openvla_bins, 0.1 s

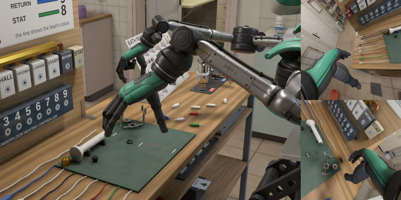R -65 -79 1493, 2 93 37, -100 3 -3, 44, tips 15 17 124, 24 77 125, 6 77 125, -10 40 66, -21 39 60. L -29 60 879, 0 93 37, 100 1 -1, 96, tips 15 12 123, 21 -106 124, 4 -106 125, -13 -107 122, -28 -104 102. Base. Camera 648, 0 -93 -36

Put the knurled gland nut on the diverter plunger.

124 142 129 127 124 126 118 128 128 128 128 128 128 128 128 128 128 128 128 128 128 128 128 128 128 128 128 128 255 128 128 128 128 128 128 128 128 128 128 128 128 128 128 128 128 128 128
